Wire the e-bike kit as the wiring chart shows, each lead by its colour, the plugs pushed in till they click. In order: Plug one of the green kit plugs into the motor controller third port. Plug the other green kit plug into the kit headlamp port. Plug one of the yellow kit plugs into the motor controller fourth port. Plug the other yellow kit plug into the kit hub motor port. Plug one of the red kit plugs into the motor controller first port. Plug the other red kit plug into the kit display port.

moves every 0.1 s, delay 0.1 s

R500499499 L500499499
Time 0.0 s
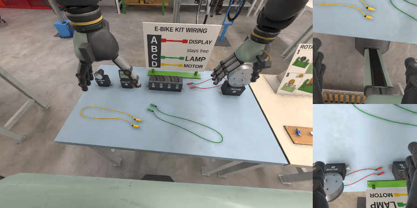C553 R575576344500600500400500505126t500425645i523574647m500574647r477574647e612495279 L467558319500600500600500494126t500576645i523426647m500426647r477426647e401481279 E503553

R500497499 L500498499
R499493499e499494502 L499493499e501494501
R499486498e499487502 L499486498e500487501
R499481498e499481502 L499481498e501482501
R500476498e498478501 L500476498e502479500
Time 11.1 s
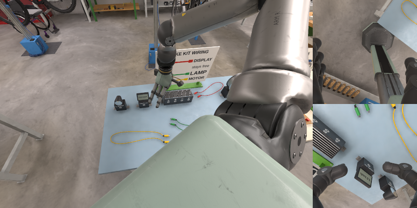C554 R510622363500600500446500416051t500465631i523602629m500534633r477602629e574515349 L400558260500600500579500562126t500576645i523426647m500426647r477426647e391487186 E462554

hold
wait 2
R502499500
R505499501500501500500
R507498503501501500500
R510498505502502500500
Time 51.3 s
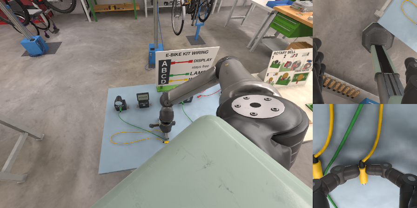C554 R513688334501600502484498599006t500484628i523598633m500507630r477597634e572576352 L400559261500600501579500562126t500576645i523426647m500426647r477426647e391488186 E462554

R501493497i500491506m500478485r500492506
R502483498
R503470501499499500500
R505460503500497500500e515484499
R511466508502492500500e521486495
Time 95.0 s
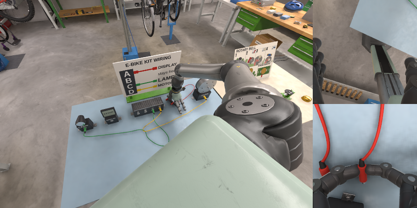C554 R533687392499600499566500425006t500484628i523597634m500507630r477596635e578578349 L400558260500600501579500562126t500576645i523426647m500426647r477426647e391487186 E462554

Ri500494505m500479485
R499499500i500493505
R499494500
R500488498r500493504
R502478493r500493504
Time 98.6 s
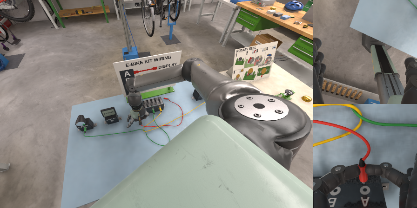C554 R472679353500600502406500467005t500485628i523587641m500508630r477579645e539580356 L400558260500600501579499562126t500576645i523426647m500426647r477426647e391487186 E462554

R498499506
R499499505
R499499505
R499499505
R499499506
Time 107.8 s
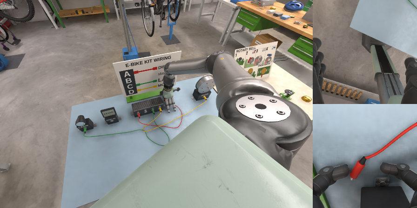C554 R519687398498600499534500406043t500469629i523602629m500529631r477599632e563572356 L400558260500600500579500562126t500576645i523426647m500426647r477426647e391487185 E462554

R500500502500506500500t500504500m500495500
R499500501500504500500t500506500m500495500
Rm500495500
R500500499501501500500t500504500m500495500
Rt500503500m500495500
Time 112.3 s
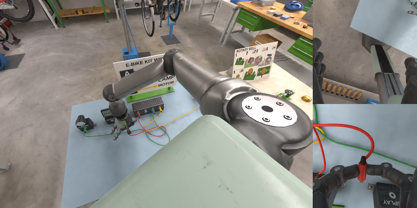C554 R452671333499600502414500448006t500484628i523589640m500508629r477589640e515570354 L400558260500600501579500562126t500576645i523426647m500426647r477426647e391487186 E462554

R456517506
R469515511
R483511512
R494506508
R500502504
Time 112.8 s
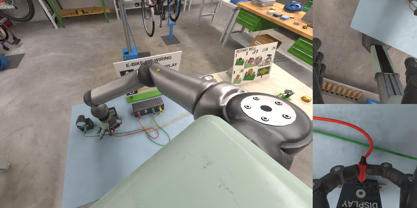C554 R430680336499600503412500452006t500484628i523589640m500508629r477589640e496574343 L401559260500600501579499562126t500576645i523426647m500426647r477426647e392488186 E462554

hold
hold
hold
hold
hold
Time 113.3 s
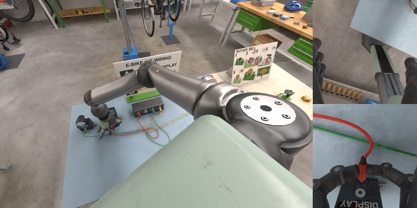C554 R429680337498600503412500452006t500484628i523589640m500508629r477589640e495574342 L400558260500600501579499562126t500576645i523426647m500426647r477426647e391488186 E462554

R503500500
hold
hold
hold
hold
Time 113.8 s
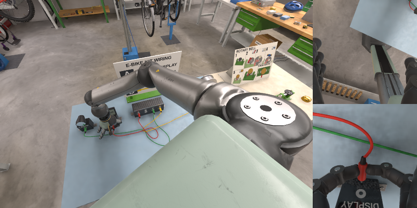C554 R429681337498600503412500452006t500484628i523589640m500508629r477589640e496575342 L401558260500600501579499562126t500576645i523426647m500426647r477426647e391488186 E462554

hold
R500498502499501499500
R499497505
R498497506498501500500
R499498506498502499500
R499498507
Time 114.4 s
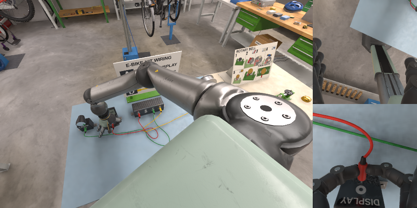C554 R429680339499600501411500454006t500484628i523589640m500508629r477589640e495574342 L401558260500600501579499562126t500576645i523426647m500426647r477426647e391488186 E462554

R498498507
R499499507
R500499506
R500499505
R500499505
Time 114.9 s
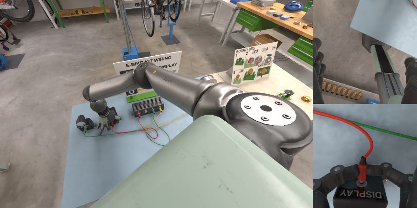C554 R427680343500600500411500455006t500484628i523589640m500508629r477589640e493574340 L401558260500600501579499562126t500576645i523426647m500426647r477426647e391488186 E462554

R500499506
R499498507
R499499509
R499499510
R498499511
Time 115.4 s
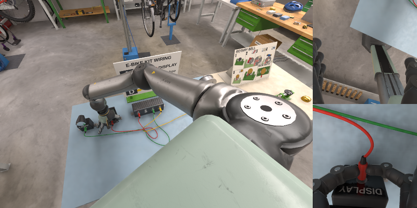C553 R426680345501600500411500454006t500484628i523589640m500508629r477589640e491574340 L400558261500600501579499562126t500576645i523426647m500426647r477426647e391488186 E462554

R498499512
R499499510
hold
hold
R501498503
R502498499
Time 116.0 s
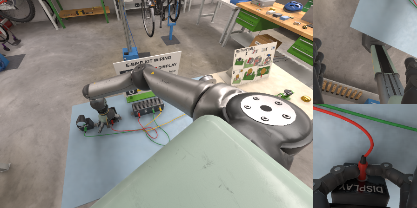C553 R426680347501600500411501454006t500484628i523589640m500508629r477589640e490574340 L400558261500600501579499562126t500576645i523426647m500426647r477426647e391488187 E462554

R502499499
R502498499
R502498499
hold
hold
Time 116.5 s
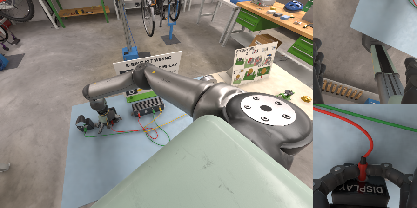C554 R426680345500600500411500455006t500484628i523589640m500508629r477589640e492574339 L401558260500600501579499562126t500576645i523426647m500426647r477426647e391488185 E462554

hold
hold
R502499500t500507496m500489493
Rt500499500m500499500
R501499501m500500501
Rt500499500m500500499
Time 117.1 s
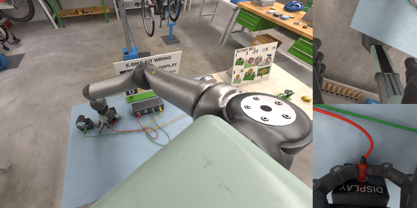C554 R426680345500600500411500455009t500483628i523589640m500509630r477589640e492574340 L401558260500600501579499562126t500576645i523426647m500426647r477426647e391488185 E462554

Rm500500499
R502498500t500499499m500501499
R502492499t500495500i500501499m500505500r500501499
R503484497499500500500t500491500i500507495m500512500r500506495
R505474492t500486500i500506496m500514500r500506496
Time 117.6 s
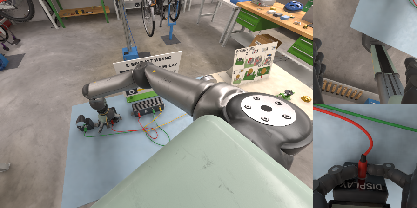C554 R427678345500600500411500455014t500480628i523589640m500512630r477589640e492573340 L401559260500600501579499562126t500576645i523426647m500426647r477426647e391488186 E462554

R507468485t500487501i500511491m500514501r500513490
R514468477t500489503m500512500r500511491
R519472469500500500500t500490508i500507494m500512504e511479513
R525476462t500489512i500505496m500512508r500504496e509472512
R531480456t500489514m500509511e509472510
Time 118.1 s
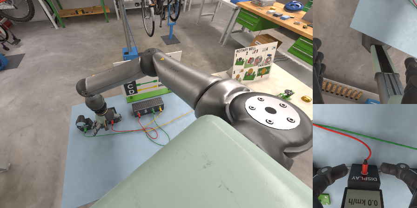C554 R432662333499600500411500454050t500464633i523600631m500532632r477600631e498565347 L401558260500600501579499562126t500576645i523426647m500426647r477426647e391488185 E462554

R535488453t500488510m500507511e508483507
R534495455t500488506m500511509e504494503
R531498461t500488502m500513505e499494500
R525499469t500488500m500514502e497493499
R517500478t500489500m500512501
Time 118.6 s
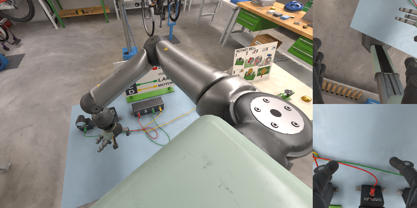C554 R449658310500600500411500454086t500446645i523602629m500549646r477602629e502556351 L400558260500600501579499562126t500576645i523426647m500426647r477426647e391488186 E462554

R510499487500500500500t500489499m500512500
R506499494t500489500m500512500
Rt500491501m500512500
Rt500491501m500511500
Rt500495501m500508500
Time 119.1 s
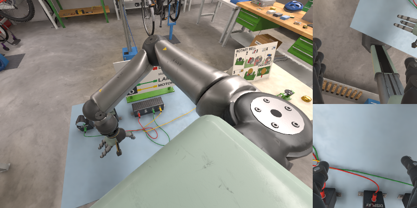C554 R453657305500600500411500454121t500430645i523602629m500568647r477602629e501555350 L400558260500600501579499562126t500576645i523426647m500426647r477426647e391487186 E462554

Rt500496499
hold
Rt500498499
hold
hold
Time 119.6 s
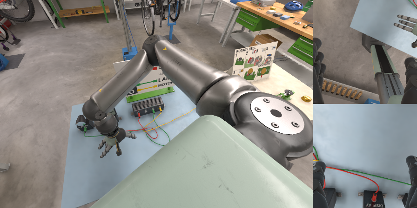C554 R453657305500600500411500454126t500425645i523602629m500574647r477602629e501555351 L400558260500600501579499562126t500576645i523426647m500426647r477426647e391487186 E462554

hold
hold
hold
hold
hold
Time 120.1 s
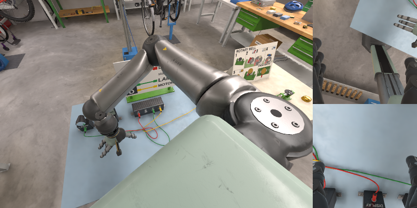C554 R453657305500600500411500454126t500424645i523602629m500574647r477602629e501555351 L400558260500600501579499562126t500576645i523426647m500426647r477426647e391487186 E462554

done
